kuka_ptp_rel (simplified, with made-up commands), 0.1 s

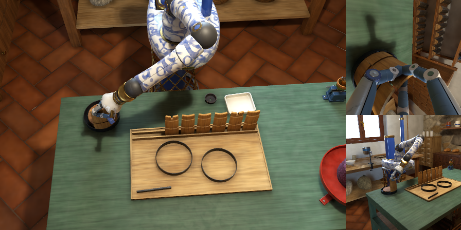R joints -18 67 -61 108 35 18 78, 442 -370 146, -7 -69 -72, -53 -59 61, 3, tips 0 -8 145, 6 1 143, -12 6 146. Torso joints 582. Base. Camera 1311 -118 1442, -54 4 -84, 8 100 0

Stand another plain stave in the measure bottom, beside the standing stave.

PTP_REL {A1 0.19, A2 0.24, A3 0.20, A4 -0.19, A5 0.09, A6 -0.10, A7 0.06}
GRIP(1.8)
